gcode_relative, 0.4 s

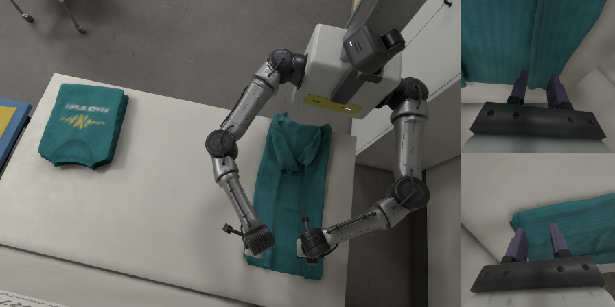R 661 -179 80, 0 -1 -100, -100 -3 0, 40. L 645 26 58, 12 20 -97, -20 96 17, 36. Base. Camera 733 -280 1138, -33 -5 -94, -25 97 3

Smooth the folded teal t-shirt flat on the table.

T2 G91 G1 X-0.1 Y-1.4 Z-29.2 A0.1 B0.0 C0.3 S36.1
